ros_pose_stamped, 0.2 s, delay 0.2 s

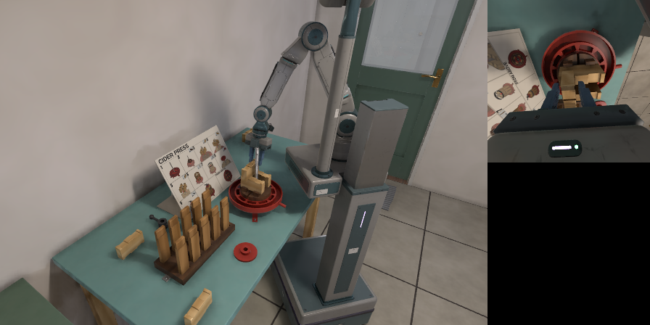R 110 383 199, -13 15 -98, -72 -70 -1, 37. Base. Camera -982 698 894, 83 -20 -53, -22 -97 1
pose: {position: {x: 0.1102, y: 0.3835, z: 0.1985}, orientation: {x: -0.917, y: 0.387, z: 0.090, w: 0.041}}
gripper: {position: 0.0367}
base: {forward: 0.0000, left: 0.0000, turn_left: 0.000}

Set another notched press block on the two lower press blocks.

pose: {position: {x: 0.1482, y: 0.3690, z: 0.2305}, orientation: {x: -0.946, y: 0.309, z: 0.095, w: 0.031}}
